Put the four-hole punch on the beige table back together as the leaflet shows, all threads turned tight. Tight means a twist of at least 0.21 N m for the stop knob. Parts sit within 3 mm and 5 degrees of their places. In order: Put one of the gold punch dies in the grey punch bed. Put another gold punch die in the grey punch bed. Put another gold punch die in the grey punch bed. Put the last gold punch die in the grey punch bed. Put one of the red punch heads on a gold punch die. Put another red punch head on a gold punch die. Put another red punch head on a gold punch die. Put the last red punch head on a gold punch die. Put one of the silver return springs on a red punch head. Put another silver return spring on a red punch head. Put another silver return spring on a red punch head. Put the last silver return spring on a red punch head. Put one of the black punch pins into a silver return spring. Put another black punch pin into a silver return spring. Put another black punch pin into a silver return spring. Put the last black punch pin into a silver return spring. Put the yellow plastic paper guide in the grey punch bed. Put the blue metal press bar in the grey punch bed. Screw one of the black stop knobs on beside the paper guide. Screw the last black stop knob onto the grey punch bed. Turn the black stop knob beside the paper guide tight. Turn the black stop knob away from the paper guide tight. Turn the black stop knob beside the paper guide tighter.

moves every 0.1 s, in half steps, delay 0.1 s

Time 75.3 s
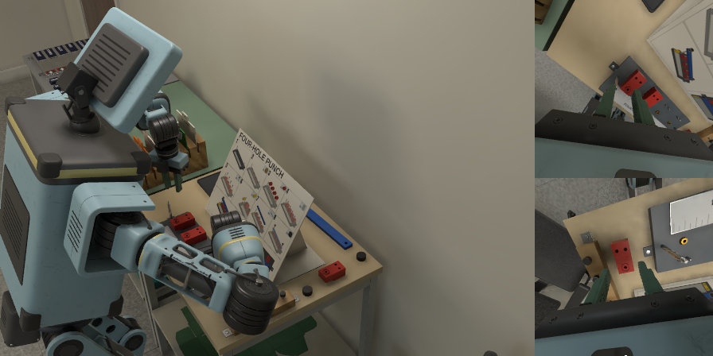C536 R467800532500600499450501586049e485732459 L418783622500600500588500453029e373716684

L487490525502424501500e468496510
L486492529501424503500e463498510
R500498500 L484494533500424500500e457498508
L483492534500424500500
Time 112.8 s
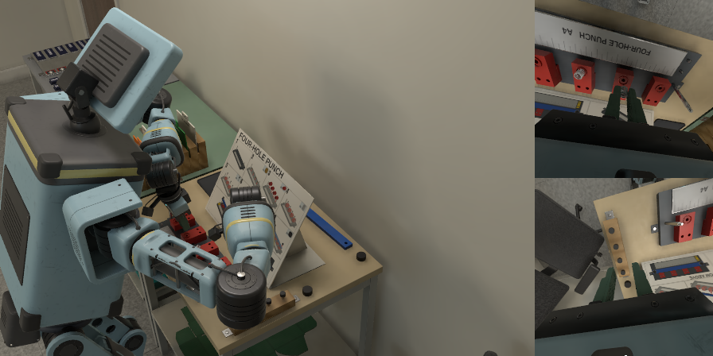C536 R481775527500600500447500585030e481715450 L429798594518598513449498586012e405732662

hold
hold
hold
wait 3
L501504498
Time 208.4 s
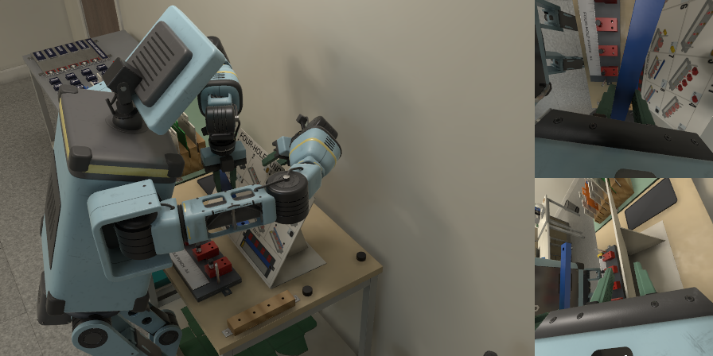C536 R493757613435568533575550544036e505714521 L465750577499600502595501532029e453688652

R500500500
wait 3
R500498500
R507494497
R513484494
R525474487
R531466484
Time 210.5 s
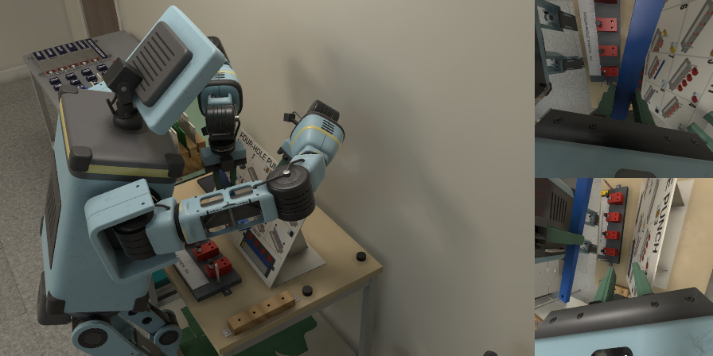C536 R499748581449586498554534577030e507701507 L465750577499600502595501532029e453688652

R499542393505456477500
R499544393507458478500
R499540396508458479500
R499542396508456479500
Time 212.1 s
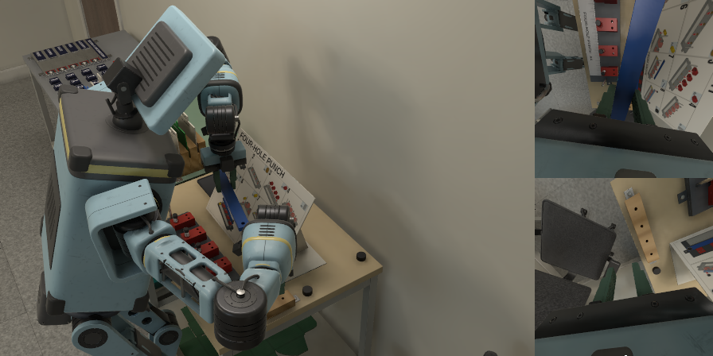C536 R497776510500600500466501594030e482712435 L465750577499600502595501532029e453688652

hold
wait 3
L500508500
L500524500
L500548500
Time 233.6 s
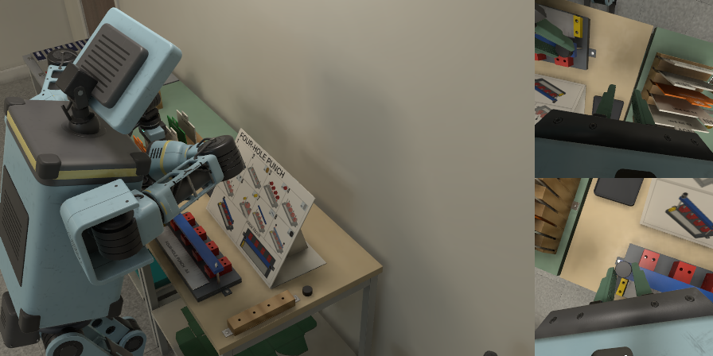C536 R412793618520589541590500456036e465714563 L402776652501600501449499586029e334708686

R500500500
hold
hold
hold
R500486500
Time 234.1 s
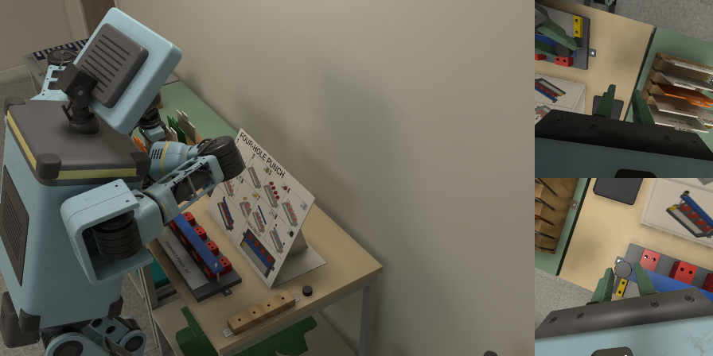C536 R413793618520589541590500456035e465715563 L402776652501600502449499586029e334708686

R501470498
R510450492
R524436484500504500500
R549448467494520501500
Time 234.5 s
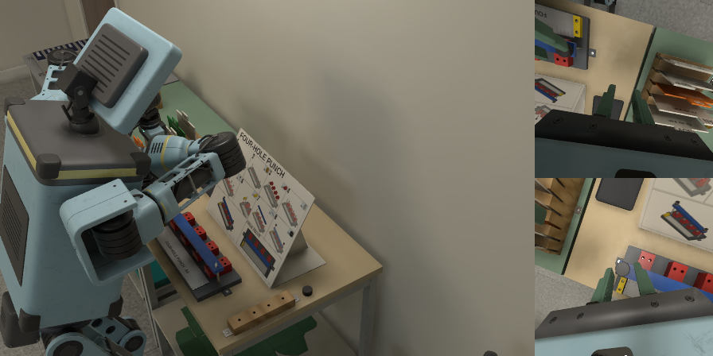C536 R414785617520589541590500456035e466711561 L402776652501600501449499586029e334708686

R572470449490534505505
R586482438489540507500
R590484436490540508500
R590484436491540506500
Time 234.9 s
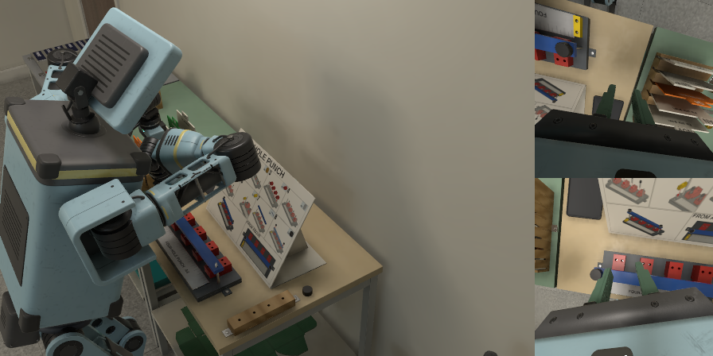C536 R427779608525592531579499438040e476705551 L402776652501600501449499586029e334708686

R590484436491540506500
R588484435492538509500e546482415
R588484435494538510500
R588482435494540510500
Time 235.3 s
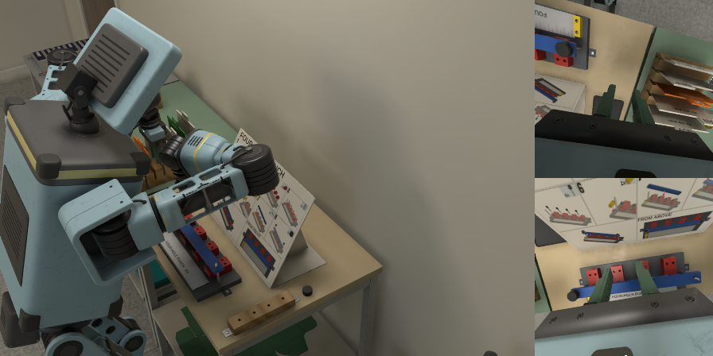C536 R449775592526595516555500416040e487702534 L402776652501600501449499586029e334708686

R589482438494540510500
R589482438495538508500
R587484436496538510500
R587484436496538510500e512496406
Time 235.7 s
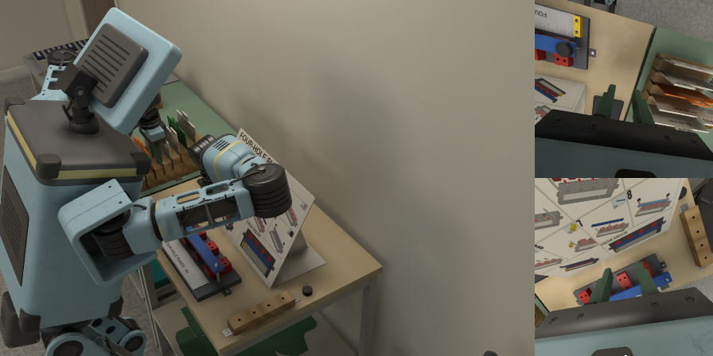C536 R468771578522597506528499404040e494701512 L402776652501600501449499586029e334708686

R587484436497538512500e504496411
R586482438498538511500e500498413
R587482441500538512500e496502420
R588484439500538512500e493506425
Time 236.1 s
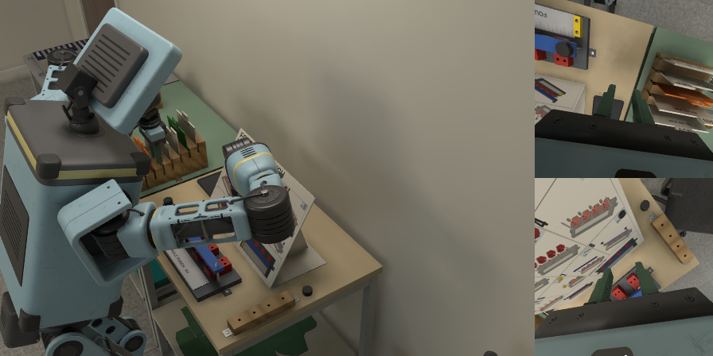C536 R486768564514599499499499400040e495701492 L402776652501600501449499586029e334708686

R588482439501540510500e490504430
R586486438503544511500e489508439
R584494442504544512500e489506450
R578520447504536509500
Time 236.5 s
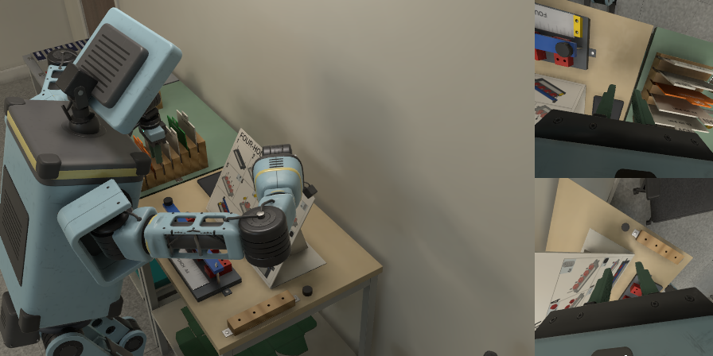C536 R505765550504600498468499405040e493702477 L402776652501600501449499586029e334708686

R567548457503528507500
R541582472
R520598487500504500500
R508608495
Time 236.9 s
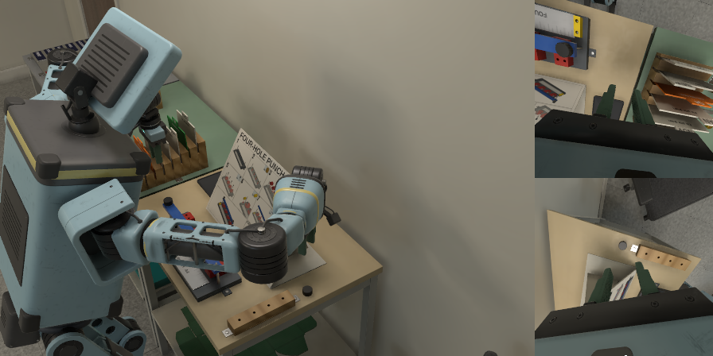C536 R517777542499600499453499412040e492707471 L402776652501600502449499586029e334708686

R503608499e505538515
R500600500e506534520
R499588502e504534519
R499566502e503528514
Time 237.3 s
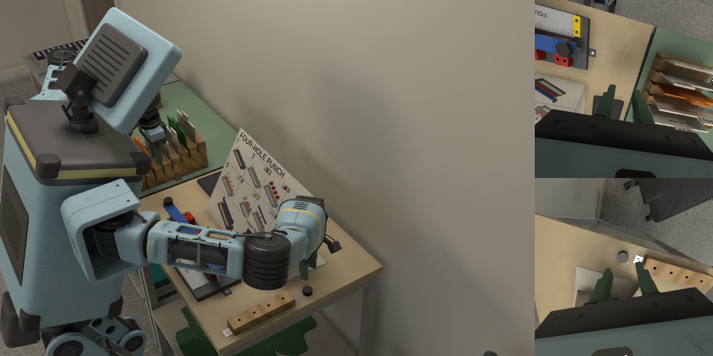C536 R517799542499600499453498412040e493716474 L402776652501600501449499586029e334708686

R502538501
R500518500
R500504500
hold
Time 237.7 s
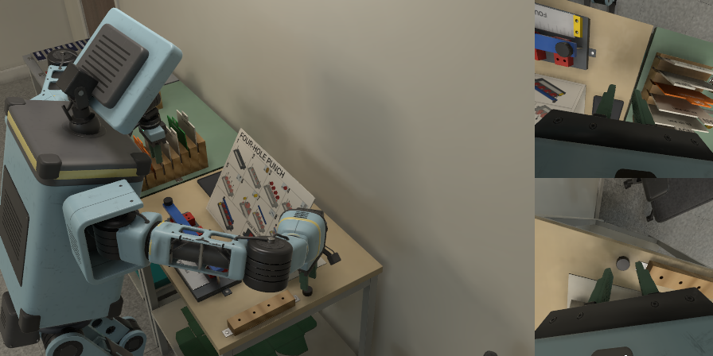C536 R517807542499600499453499412040e494720476 L402776652501600502449499586029e334708686

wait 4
R499508502
R499520502
R498532503
R500538504
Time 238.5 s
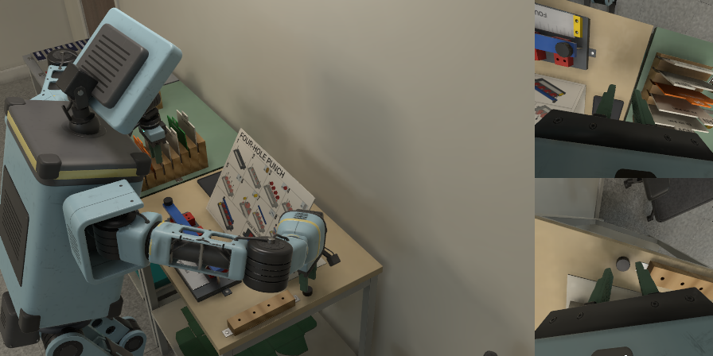C536 R517808542499600499453499412040e494721476 L402776652501600502449499586029e334708686

R501534503
R500526500
R500514500
hold
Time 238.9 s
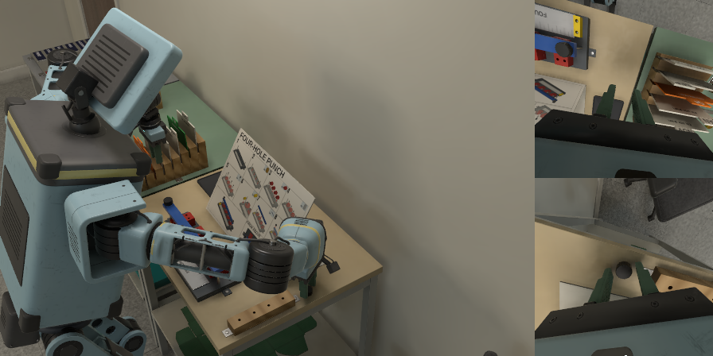C536 R517816543499600499453499412040e494725479 L402776652501600501449499586029e334708686

hold
R500498500500500500460
hold
hold
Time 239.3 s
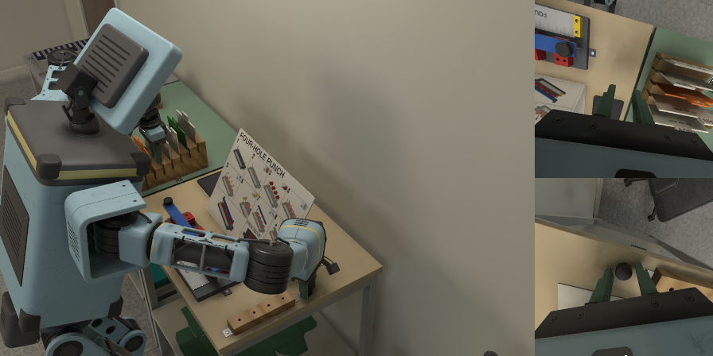C536 R517817543499600499453499412039e494725479 L402776652501600502449499586029e334708686

hold
hold
hold
R500488500
R500472500
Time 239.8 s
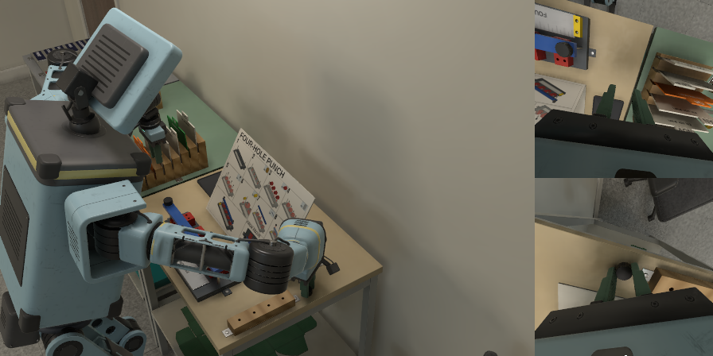C536 R517816543499600499453499412027e494725479 L402776652501600501449499586029e334708686

R500448500
R498426499e499462483
R500408500e497454479
R498398499e497454479
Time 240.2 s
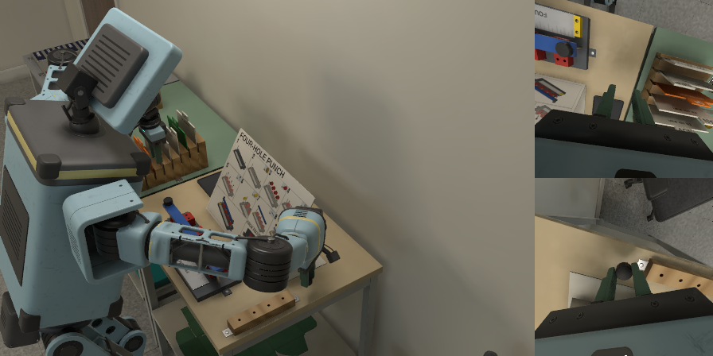C536 R517803543500600499453499412027e494720476 L402776652501600502449499586029e334708686

R490398501e496458481
R480402502500498500500e495460482
R462418504500482500500
R443446504499462502500
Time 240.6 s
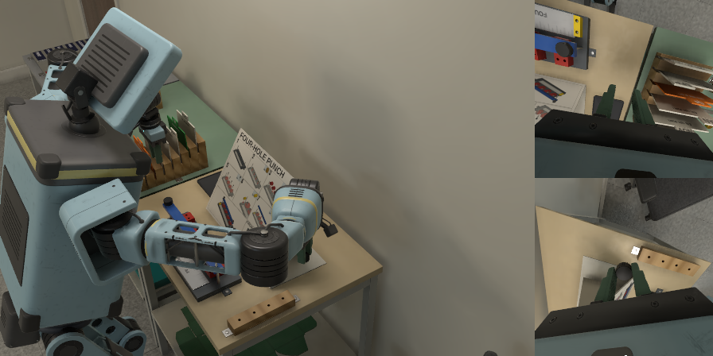C536 R514782543500600500455500411027e492711471 L402776652501600502449499586029e334708686

R430470506499442502500
R421488509500430500500
R411502510500426500500e501496503
R404510511499426502500e504496509
